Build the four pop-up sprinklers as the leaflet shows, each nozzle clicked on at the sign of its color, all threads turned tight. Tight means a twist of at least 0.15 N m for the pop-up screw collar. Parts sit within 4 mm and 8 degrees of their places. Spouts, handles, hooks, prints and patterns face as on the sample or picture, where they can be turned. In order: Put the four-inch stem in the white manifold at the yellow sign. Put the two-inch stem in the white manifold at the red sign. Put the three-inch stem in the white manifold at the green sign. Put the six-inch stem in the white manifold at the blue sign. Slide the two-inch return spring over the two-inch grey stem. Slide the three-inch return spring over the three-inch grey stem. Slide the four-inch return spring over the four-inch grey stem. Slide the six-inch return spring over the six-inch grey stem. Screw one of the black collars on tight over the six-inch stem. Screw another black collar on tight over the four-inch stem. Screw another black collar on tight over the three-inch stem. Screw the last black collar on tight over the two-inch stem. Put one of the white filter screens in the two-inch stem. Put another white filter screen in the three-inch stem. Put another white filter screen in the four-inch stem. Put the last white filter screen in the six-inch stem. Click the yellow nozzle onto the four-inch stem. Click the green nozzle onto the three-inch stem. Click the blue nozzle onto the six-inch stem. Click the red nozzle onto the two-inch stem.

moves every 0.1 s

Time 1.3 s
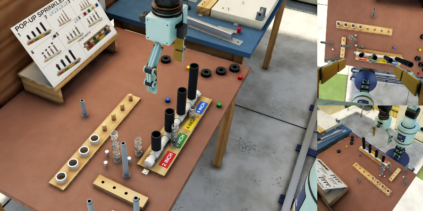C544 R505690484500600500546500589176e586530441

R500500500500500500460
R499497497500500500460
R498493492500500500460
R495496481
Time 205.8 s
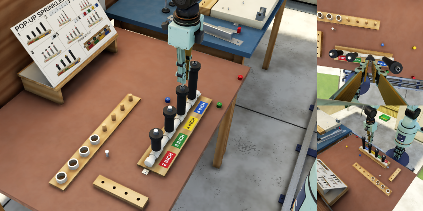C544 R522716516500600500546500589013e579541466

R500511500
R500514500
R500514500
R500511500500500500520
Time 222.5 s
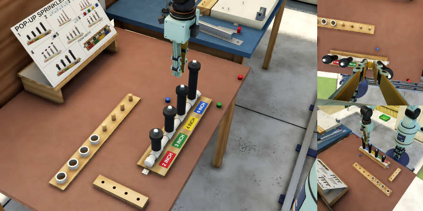C544 R520716523499600502547498588021e578544471

R510503466
R507509479
R503514491
R501514498
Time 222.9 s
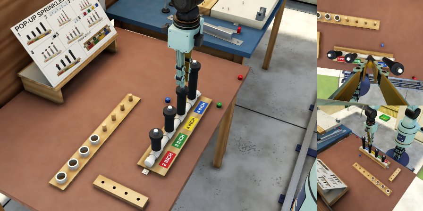C544 R522720516500600501547499588021e578542467

R500509501
hold
hold
hold
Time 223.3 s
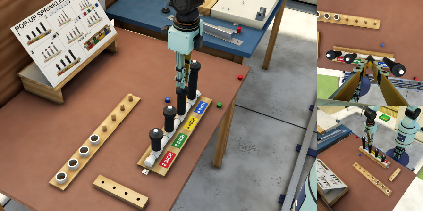C544 R522721516500600500547500588021e577543468

R500502499
R501504500
R501504500
R501503500
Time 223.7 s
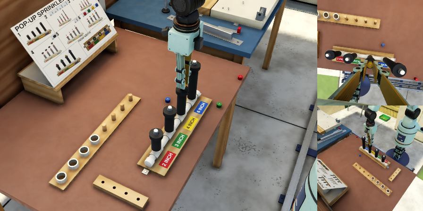C544 R523722516500600500547500588021e577544469

R500502500
R500503500
R500503500
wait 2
R501502500
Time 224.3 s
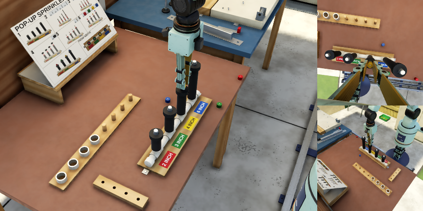C544 R523723516500600500547500588021e577544469

R502503501
R501503501
R499502502
hold
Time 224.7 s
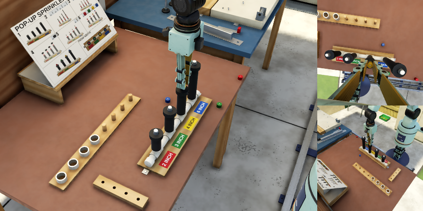C544 R523723516500600500547500588021e577544469

R498502501
R498502499
hold
R500502498
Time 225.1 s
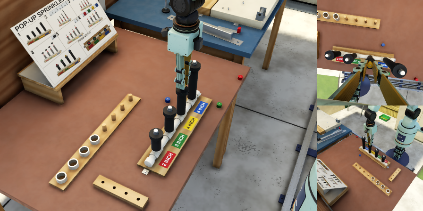C544 R522723516500600500547500588021e576544469

R501502498
R502502499
hold
hold
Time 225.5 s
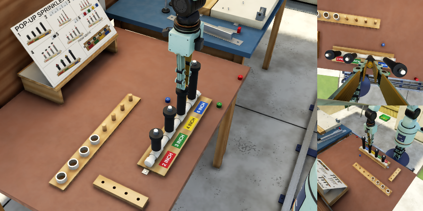C544 R523723515500600500547500588021e577544469

R500502501
hold
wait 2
R500504500
R499506500
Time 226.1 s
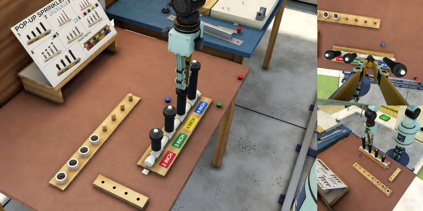C544 R523723516500600500547500588021e577544469

R499508500
R500509500
hold
hold
hold
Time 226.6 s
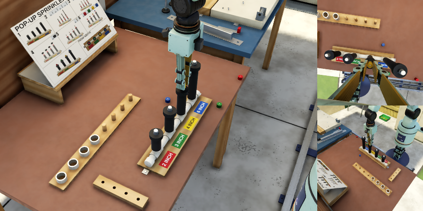C544 R523723516500600500547500588021e576544469

R500509500
R500510500
R500512500
R500514500
R500501500
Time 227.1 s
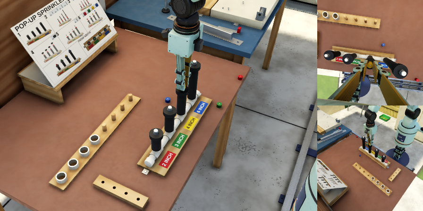C544 R522724516500600500547500588021e576545470

hold
hold
R500501500
hold
hold
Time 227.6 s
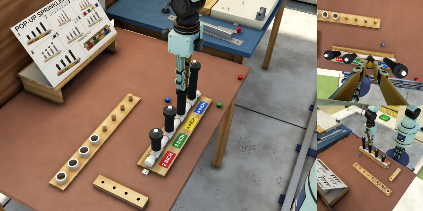C544 R523724516500600500547500588021e576544470

R500501500500500500522
hold
hold
hold
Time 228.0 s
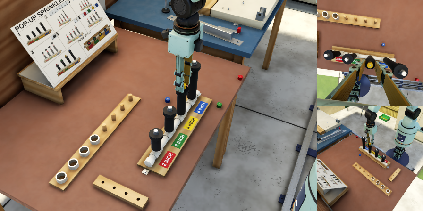C544 R523724516500600500547500588044e576545470

R500499500500500500505
R500493500
R500483500
R503478500
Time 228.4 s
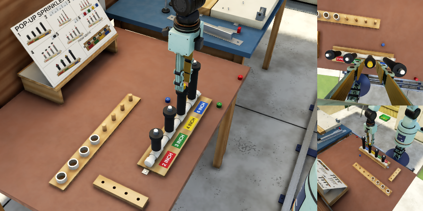C544 R523721516500600500547500588049e578543468

R507481500
R517489501
R528496502
R538507505
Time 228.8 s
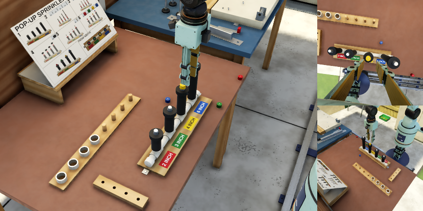C544 R530715516499600501547500588049e585538466

R542516508
R541523514
R538527518
R533532521
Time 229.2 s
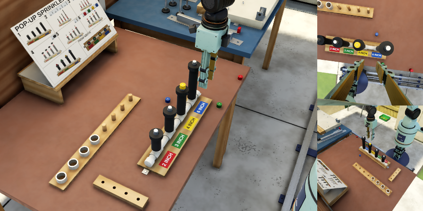C544 R547724522498600500547501589049e590540474

R529535522
R525537523
R524540522
R521542520
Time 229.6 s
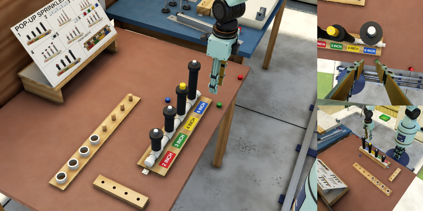C544 R559741531499600499547501588049e589549491

R518544518
R514542515
R510540511
R505531506
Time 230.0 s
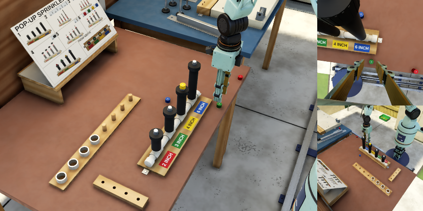C544 R566759538499600499547501588049e586563507

R502519502
R500508500
R500503500
hold
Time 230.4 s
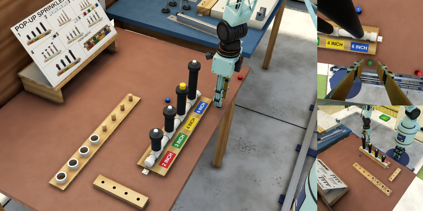C544 R566764539500600500547500588049e584567510

hold
R500509500
R500517500
R499517501
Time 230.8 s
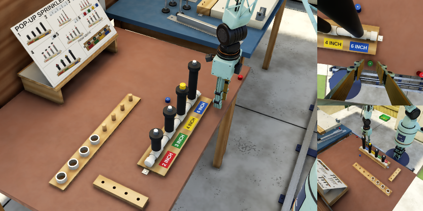C544 R566768539500600500547500588049e583569512

R500512500
R500506500
hold
R500500500
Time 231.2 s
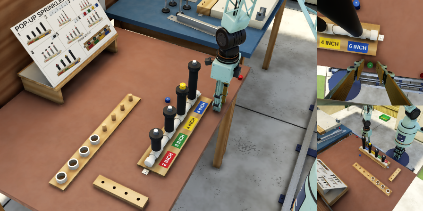C544 R566771539500600500547500588049e582572514

R500500500500500500462
hold
R500500500
hold
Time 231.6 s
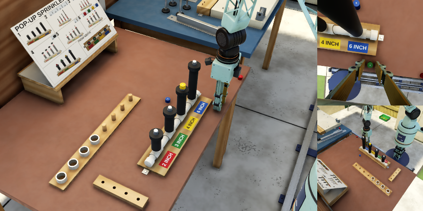C544 R566771539500600500547500588036e581572514

hold
hold
hold
hold
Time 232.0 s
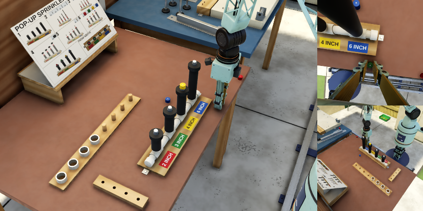C544 R566771539500600500547500588021e581572514

hold
hold
hold
hold
R499490499
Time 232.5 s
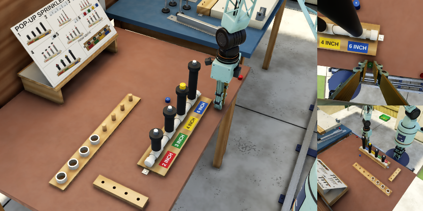C544 R566771539500600500547500588021e581572514

R498480496
R493469489
R486464482
R482461477
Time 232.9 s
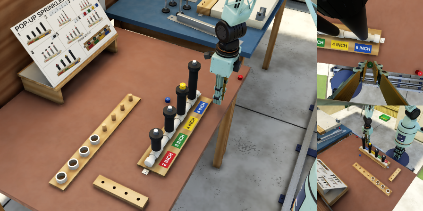C544 R563759534499600501547499588021e583562504

R479462474
R478464472
R476465471
R474467472
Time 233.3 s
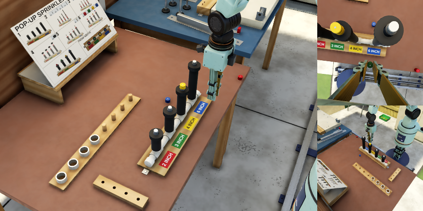C544 R554743522500600502547498588021e583549485

R473468471
R471470471
R469472471
R466475472
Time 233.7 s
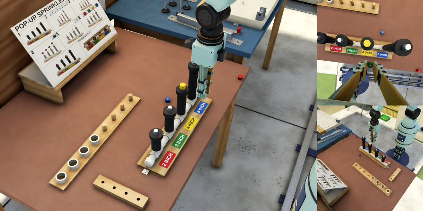C544 R541729509500600502547498588021e582541469

R463478473
R459483475
R457488477
R456493479
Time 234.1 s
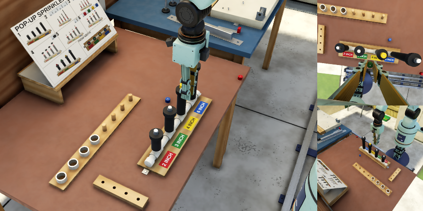C544 R524721498501600502547498588021e578539458

R459499482
R469508488
R481514493
R491516497
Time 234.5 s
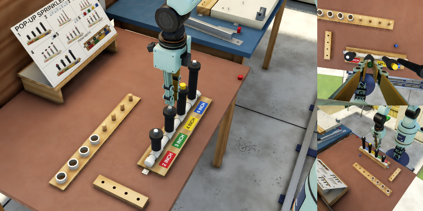C544 R511723492501600501547499588021e569543456

R497515499
R500509501
hold
hold
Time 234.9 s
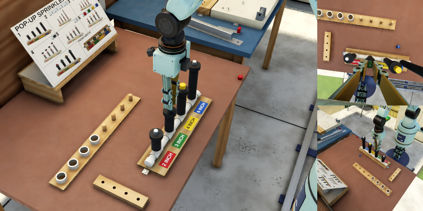C544 R510727492500600500547500588021e567544457

hold
R500502500
R500503500
R500504499
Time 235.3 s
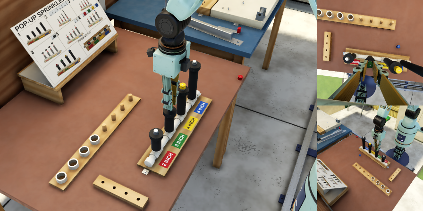C544 R510728492500600500547500588021e566545458

R500503499
R500503500
R500503500
hold
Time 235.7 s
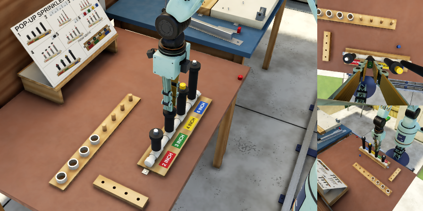C544 R510729492500600500547500588021e566545458

hold
R500504500
R500505500
R500506500
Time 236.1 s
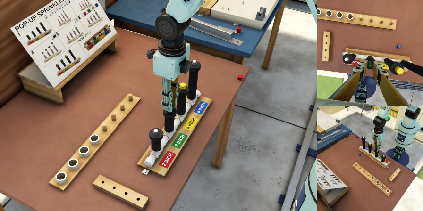C544 R510729492500600500547500588021e565546458

R500507500
R500507500
hold
hold
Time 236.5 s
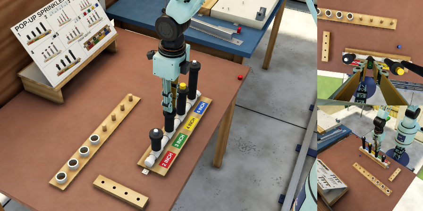C544 R510730492500600500547500588021e565546458

R501502500
R500500500500499500522
hold
hold
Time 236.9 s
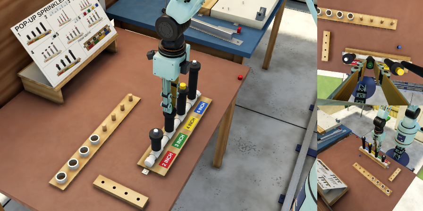C544 R510730492500600500546500589037e565546458

hold
hold
hold
R501498500500501500506
R501490500
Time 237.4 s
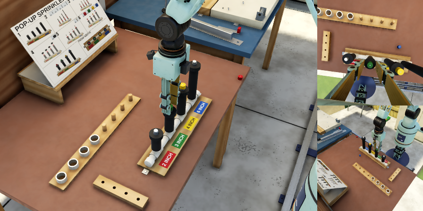C544 R510730492500600500546500589049e565546458

R500482500
R498480503500503500500
R494484508500508499500
R489492518499514499500
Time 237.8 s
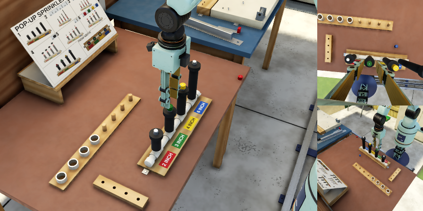C544 R509722493500600501552500586049e569542456

R484500528499519500500
R482508538500524500500
R483513543501527500500
R488519545501528500500
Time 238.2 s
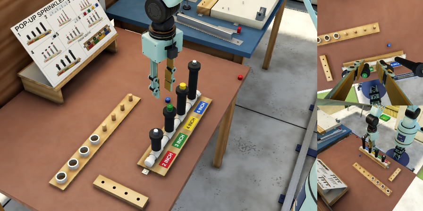C544 R502724508501600499578500563049e564549466

R495522545501528501500
R501526543502528501500
R506530540502528501500
R509534537502528501500
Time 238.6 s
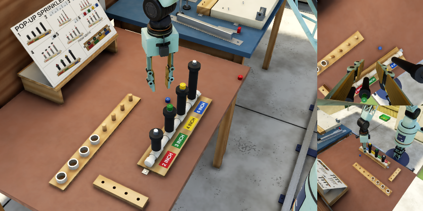C544 R501735527501600499597499524049e559560480

R512536534502528501500
R513538530502528501500
R514540527502528500500
R512539523502526500500
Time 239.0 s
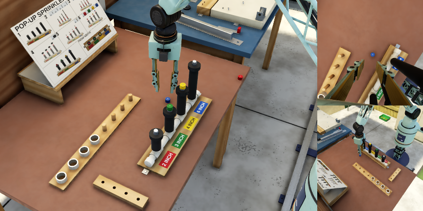C544 R507752541501600498598499481049e557572494

R510536519502523500500
R507527511502517501500
R504518505502510501500
R502508501502505500500
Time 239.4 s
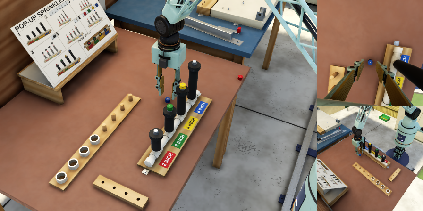C544 R509764546500600499590500456049e555580501

hold
R500500500
hold
R500502500
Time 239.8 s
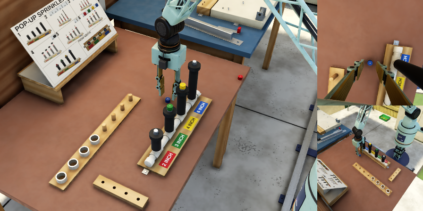C544 R510764546500600500589500455049e554580501

R500509500
R500516500
R500517500
R500512500
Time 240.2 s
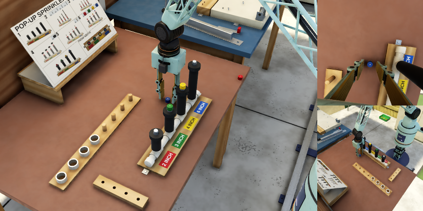C544 R510770546501600500589499455049e552584503

R500506500
hold
hold
R500500500500500500463
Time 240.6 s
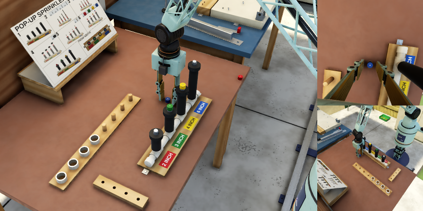C544 R510771546500600500589500455049e552585504

hold
hold
hold
hold
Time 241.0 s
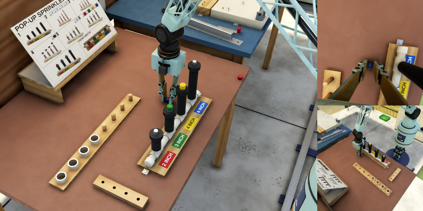C544 R510771546501600500589499455023e552585504

hold
hold
hold
hold
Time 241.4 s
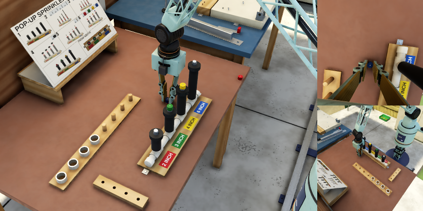C544 R510771546501600500589499455021e552585504

hold
R500489500500496501500
R500476500500491501500
R500461500500483500500
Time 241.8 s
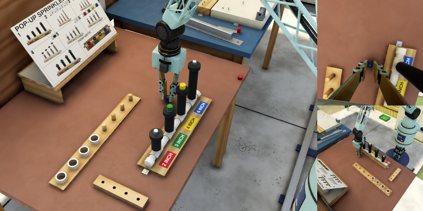C544 R510766546499600500592501461021e554582502

R500454500500476499500
R501449499500472499500
R502448500499472499500
R503448500499472499500
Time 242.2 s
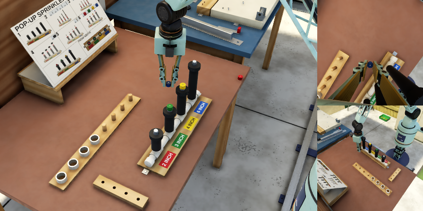C544 R510745546499600501600501500021e562567494

R503449499499472499500
R505449498499472499500
R508451498499472499500
R514456496499474499500
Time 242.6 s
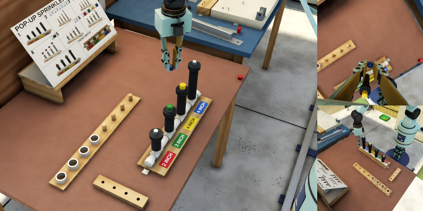C544 R513722546499600501591501542021e572555485

R521462494499476499500
R530468492499475499500
R536471490499474499500
R535478490499476499500
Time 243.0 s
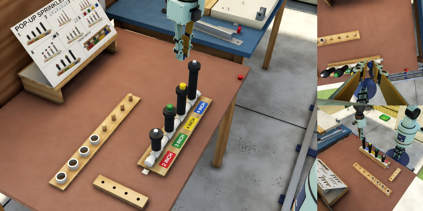C544 R525707542498600501568501573021e585543477

R530485492499480498500
R521499495499485498500
R512509497499490498500
R505516499500494498500
